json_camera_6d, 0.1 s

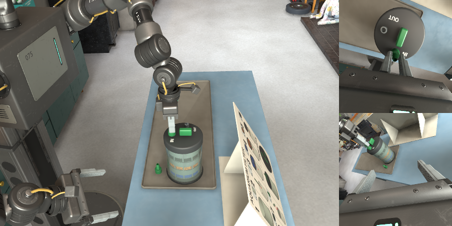R -167 211 836, 75 5 67, 37 80 -47, 110. L 8 45 1065, 6 79 61, 1 61 -79, 19. Camera 901, -6 -79 -60
{"right": {"position": [-0.167, 0.211, 0.836], "rotation": [0.553, -0.599, -0.579, 0.372, 0.800, -0.471], "gripper": 0.110}, "left": {"position": [0.008, 0.045, 1.065], "rotation": [0.998, -0.056, -0.029, 0.011, 0.607, -0.795], "gripper": 0.019}}

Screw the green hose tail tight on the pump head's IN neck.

{"right": {"position": [-0.167, 0.211, 0.836], "rotation": [0.552, -0.598, -0.581, 0.372, 0.800, -0.470], "gripper": 0.110}, "left": {"position": [0.008, 0.045, 1.066], "rotation": [0.995, -0.093, 0.021, 0.073, 0.602, -0.795], "gripper": 0.019}}
